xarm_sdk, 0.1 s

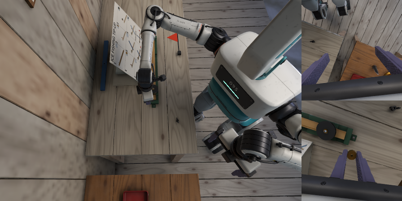R 449 -227 104, 1 0 -100, 35 94 1, 24. L 360 200 322, 0 0 -100, 0 100 0, 128. Base. Camera 610 148 1074, -17 -35 -92, -86 51 -4
right.set_servo_cartesian([449.2, -227.0, 103.8, 179.6, 0.4, 159.4])
right.set_gripper_position(161)
left.set_servo_cartesian([359.7, 200.2, 321.5, -179.9, 0.0, -179.9])
left.set_gripper_position(850)
base.move(0.0, 0.0, 0.0)

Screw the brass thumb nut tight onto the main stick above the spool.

right.set_servo_cartesian([416.4, -259.5, 103.8, 179.9, 0.0, 182.4])
right.set_gripper_position(0)
left.set_servo_cartesian([359.7, 200.2, 321.4, -180.0, 0.1, -179.9])
base.move(0.0, -0.1, 0.0)
